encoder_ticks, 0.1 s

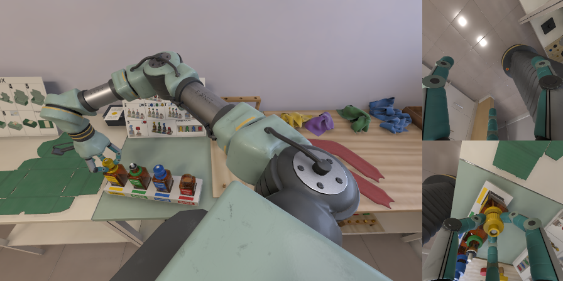R joints 94 19 -107 76 -110 91 -93, 576 -105 159, 0 -2 -100, 52 -86 1, 29, tips 0 -21 146, 21 12 146, -19 11 146. L joints 139 85 -112 124 -126 142 -74, 304 430 348, 0 0 -100, 50 -87 0, 142, tips 0 82 147, 71 -41 147, -71 -41 147. Torso joints 423. Base. Head -52 47. Camera 75 -60 657, 41 -54 -74, -79 -61 0
3118,2264,826,2913,800,3083,994,29,0,-21,146,21,12,146,-19,11,146,3625,3017,777,3460,612,3658,1210,142,0,82,147,71,-41,147,-71,-41,147,423,0,0,2048,1456,2587

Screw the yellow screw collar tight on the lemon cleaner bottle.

3099,2268,861,2905,771,3115,1407,14,0,-11,141,6,4,139,-5,3,139,3625,3016,777,3460,613,3658,1211,142,0,82,147,71,-41,147,-71,-41,147,423,0,0,2048,1457,2587
